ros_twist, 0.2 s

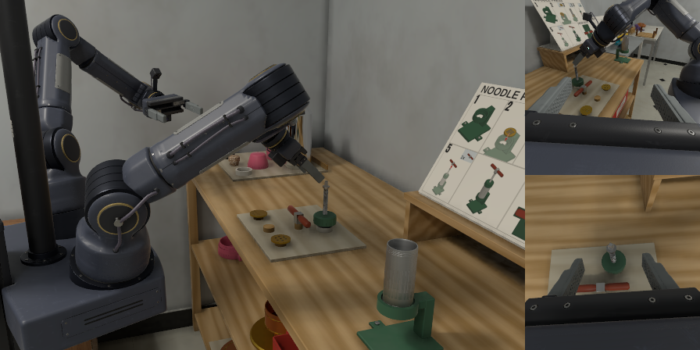R 586 -150 174, 66 -23 -72, -33 -95 0, 80. L 428 215 285, 7 -99 -13, -100 -6 -5, 110. Base. Camera -262 -1044 546, 59 75 -30, 79 -61 0

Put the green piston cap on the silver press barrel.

right_twist: {linear: {x: 0.002, y: 0.009, z: -0.031}, angular: {x: -0.02, y: -0.02, z: 0.10}}
right_gripper: {position: 0.080}
left_twist: {linear: {x: 0.000, y: 0.000, z: 0.000}, angular: {x: 0.00, y: 0.00, z: 0.00}}
left_gripper: {position: 0.110}
cmd_vel: {linear: {x: 0.000, y: 0.000}, angular: {z: 0.00}}
